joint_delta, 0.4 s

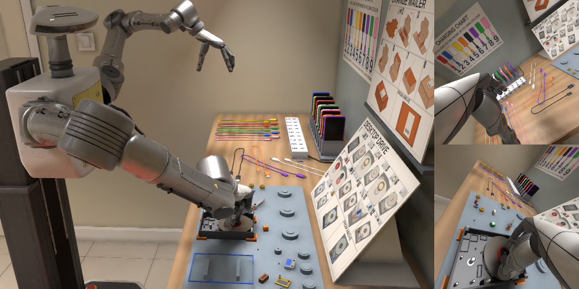R joints 92 70 -119 107 -44 12 130, 556 -171 36, 3 5 -100, 49 87 6, 7, tips 17 34 122, 18 67 124, 7 48 68, -11 46 61. L joints 61 119 -36 137 100 -65 47, 451 419 335, 0 0 -100, -100 0 0, 104, tips 9 10 133, 25 -112 135, 6 -113 135, -11 -113 131. Torso joints 643. Base. Camera 605 -1133 662, -9 92 -38, 100 9 -2

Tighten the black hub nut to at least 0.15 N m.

R392489650424550692275501t500499500i500501500m500500500r500499500 L500498500499499499501500 B500500500
